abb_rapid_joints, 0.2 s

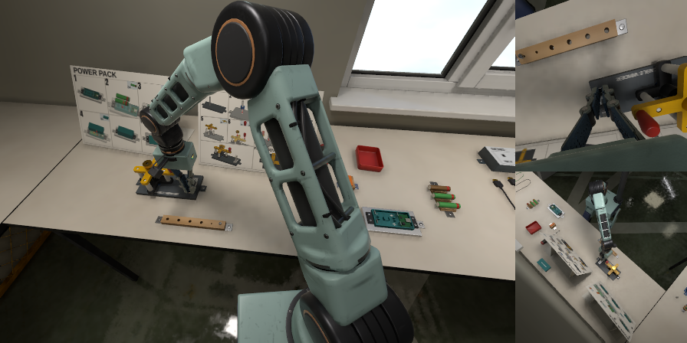R joints -22 40 24 94 -20 49 64, 445 331 839, 0 0 -100, 17 98 0, 7. Torso joints 294. Base. Camera -3 130 1427, 65 -4 -76, -6 -100 0
MoveAbsJ [-21.6,40.5,23.8,94.4,-20.4,49.4,63.8], vmax, fine, tool0;
g_MoveTo 7.4;
Set_torso [294.4];
Set_base [0.0,0.0,0.0];

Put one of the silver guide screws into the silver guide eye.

MoveAbsJ [-21.2,40.3,24.0,94.8,-20.2,48.8,63.5], vmax, fine, tool0;
g_MoveTo 22.6;
